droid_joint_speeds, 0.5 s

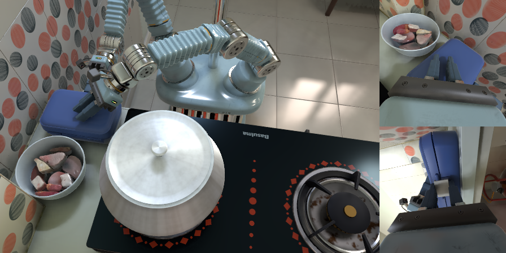R joints -1 -23 -21 143 146 35 91, 462 -353 43, 100 0 3, 3 0 -100, 30. L joints -54 53 -9 44 5 40 168, 563 -337 92, 49 -70 -52, -82 -57 0, 20. Torso joints 242. Camera 978 18 792, -51 -6 -86, -15 99 2

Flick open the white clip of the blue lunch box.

[-0.01, 0.22, -0.19, 0.13, -0.05, 0.72, -0.07, 1.00, 0.00, 0.00, 0.00, 0.00, 0.00, 0.00, 0.00, 0.79, 0.000]
